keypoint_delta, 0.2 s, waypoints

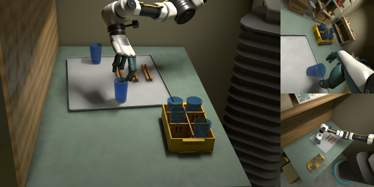R -40 635 1254, -20 97 -16, 63 0 -78, 70, tips 15 4 124, 24 89 125, 6 89 125, -10 40 66, -21 39 60. Base. Camera 756, 2 50 87, 100 -4 0

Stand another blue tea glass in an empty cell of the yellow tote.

R499528502508500491494500509t500506500i500494500m500494500r500500500l500500500 B500501500
